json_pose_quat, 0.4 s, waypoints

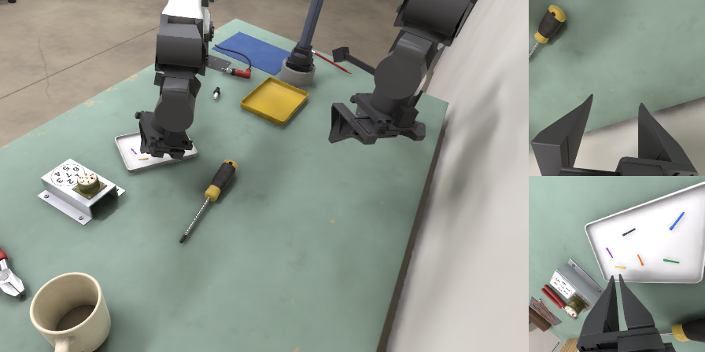R 514 -194 40, 25 -26 -93, -66 66 -36, 9. L 428 182 166, 10 -4 -99, -64 76 -10, 75. Camera 974 135 555, -69 -12 -71, -32 94 15
{"right": {"position": [0.514, -0.194, 0.040], "rotation": [0.070, -0.376, 0.908, -0.170], "gripper": 0.009}, "left": {"position": [0.428, 0.182, 0.166], "rotation": [0.040, -0.343, 0.938, -0.036], "gripper": 0.075}}

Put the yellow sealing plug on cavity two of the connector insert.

{"right": {"position": [0.496, -0.203, 0.021], "rotation": [-0.021, -0.662, 0.720, -0.208]}, "left": {"rotation": [0.040, -0.342, 0.938, -0.036]}}
